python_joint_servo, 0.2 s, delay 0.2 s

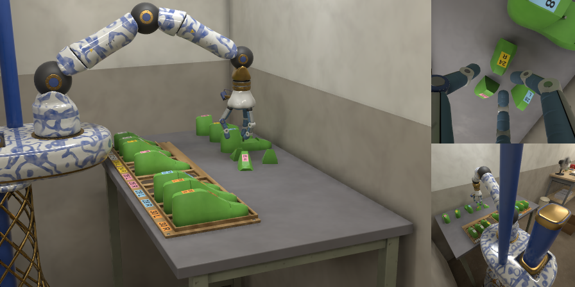R joints 4 53 -11 68 10 60 -4, 637 -101 940, -1 0 -100, 98 -20 -1, 43, tips 0 -46 147, 18 10 147, -18 11 147. Torso joints 590. Base. Camera -111 -1886 1456, 33 90 -27, 94 -35 -2
arm.servo_j([0.070, 0.930, -0.190, 1.181, 0.177, 1.056, -0.075])
arm.gripper.move(0.043)
arm.move_thumb(0.000, -0.046, 0.147)
arm.move_index(0.018, 0.010, 0.147)
arm.move_middle(-0.018, 0.011, 0.147)
torso.move(0.590)
base.move(0.000, 0.000, 0.000)

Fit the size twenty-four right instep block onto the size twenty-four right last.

arm.servo_j([0.077, 0.988, -0.172, 1.097, 0.163, 1.070, -0.127])
arm.gripper.move(0.042)
arm.move_index(0.019, 0.010, 0.147)
